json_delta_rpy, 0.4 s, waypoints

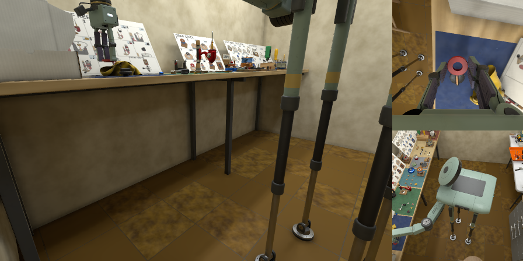R 554 558 852, 0 0 -100, 95 31 0, 44. Base. Camera -223 732 802, 78 -55 -30, -58 -81 -2

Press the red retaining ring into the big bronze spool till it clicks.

{"arm": {"position": {"x": -34.8, "y": -48.9, "z": 80.0}, "rotation": {"roll": -0.1, "pitch": 0.0, "yaw": 1.1}, "grip": 0.30}, "base": {"forward": -0.4, "left": -0.4, "turn_left": 0.0}}
